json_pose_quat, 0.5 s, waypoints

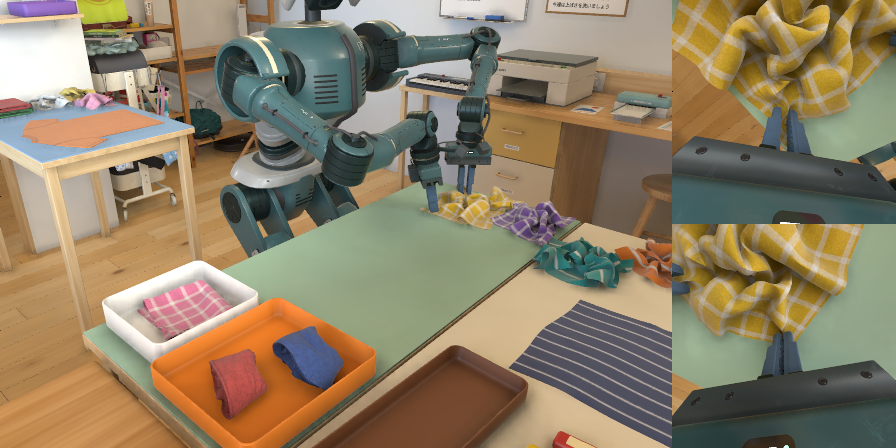R 326 103 15, 14 14 -98, 70 -71 0, 3. L 321 254 14, 2 -3 -100, -75 -66 1, 10. Base. Camera 1028 -982 565, -62 66 -42, 73 69 -1
{"right": {"position": [0.326, 0.103, 0.015], "rotation": [0.040, -0.921, -0.377, -0.093], "gripper": 0.003}, "left": {"position": [0.321, 0.254, 0.014], "rotation": [0.010, 0.911, -0.412, 0.017], "gripper": 0.010}, "base": [0.000, 0.000, 0.000]}

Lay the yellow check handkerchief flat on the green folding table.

{"right": {"position": [0.326, 0.103, 0.012], "rotation": [0.040, -0.921, -0.377, -0.092], "gripper": 0.004}, "left": {"position": [0.319, 0.256, 0.012], "rotation": [0.012, 0.911, -0.412, 0.016], "gripper": 0.003}}
